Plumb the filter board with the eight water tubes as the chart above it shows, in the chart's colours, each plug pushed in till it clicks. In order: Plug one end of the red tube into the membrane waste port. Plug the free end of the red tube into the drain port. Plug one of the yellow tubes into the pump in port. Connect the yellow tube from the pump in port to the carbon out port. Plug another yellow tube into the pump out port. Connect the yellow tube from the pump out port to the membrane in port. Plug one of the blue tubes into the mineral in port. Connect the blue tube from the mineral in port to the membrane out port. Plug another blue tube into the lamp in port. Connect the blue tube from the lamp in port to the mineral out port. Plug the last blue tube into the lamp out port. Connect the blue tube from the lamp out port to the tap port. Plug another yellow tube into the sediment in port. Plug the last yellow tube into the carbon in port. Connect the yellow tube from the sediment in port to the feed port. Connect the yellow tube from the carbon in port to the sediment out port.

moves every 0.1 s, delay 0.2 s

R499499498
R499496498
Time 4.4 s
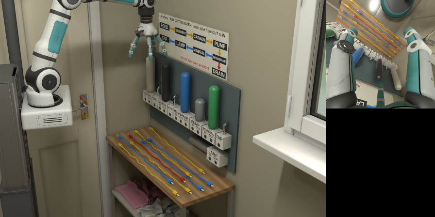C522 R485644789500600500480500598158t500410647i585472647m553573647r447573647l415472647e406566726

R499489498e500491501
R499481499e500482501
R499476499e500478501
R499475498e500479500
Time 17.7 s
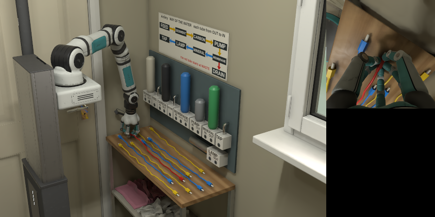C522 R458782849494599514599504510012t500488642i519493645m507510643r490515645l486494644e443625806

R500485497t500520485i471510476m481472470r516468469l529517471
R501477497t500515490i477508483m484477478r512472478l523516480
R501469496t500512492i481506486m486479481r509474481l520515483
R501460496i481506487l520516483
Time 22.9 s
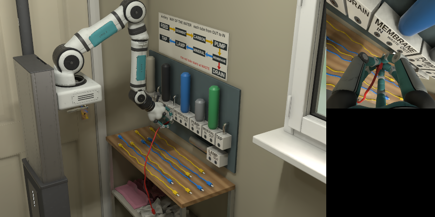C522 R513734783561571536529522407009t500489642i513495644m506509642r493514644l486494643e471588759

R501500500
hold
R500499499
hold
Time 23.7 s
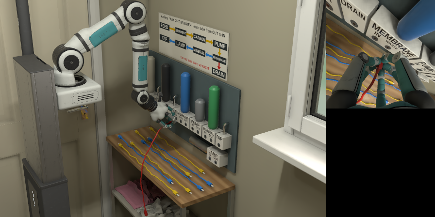C522 R515734785561571536529522407009t500489642i513495644m506509642r493514644l486494643e471589760

R504499503503503494500
R508500506505506490500
R509501506503504492500
R508501505
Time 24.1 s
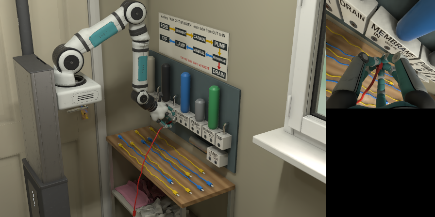C522 R516734786564568536528523407009t500489642i513495644m506509642r493514644l486494643e471590761

R506501502i480507486m482470465
R504502500
R503502499
R502502499
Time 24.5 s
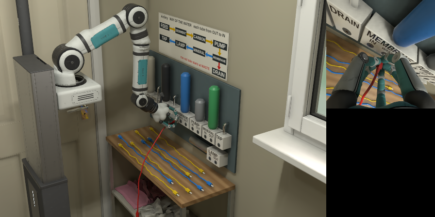C522 R520735788570562535527523406009t500489642i513495644m506509642r493514644l486494643e472594764

R502501499
hold
R501498500
R502498501
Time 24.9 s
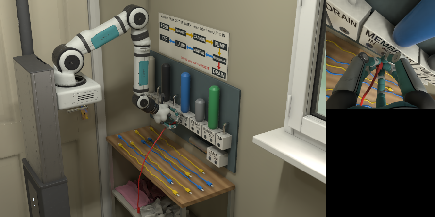C522 R521736788570562535527523407009t500489642i513495644m506509642r493514644l486494643e473595764

R503498502
R503498502501500500500t499519486i481506487
R504498502
R505498503
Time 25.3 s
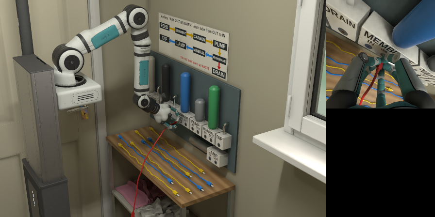C522 R522736788569563535527523406009t500489642i513495644m506509642r492513644l486494643e473595764

hold
hold
R502499501
hold
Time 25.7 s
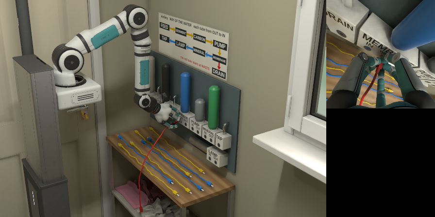C522 R523736789569563536526524407009t500489642i513495644m506509642r492513644l486494643e473595764

hold
R500499499500500500500
Rt499519487i482505488r510461464
hold
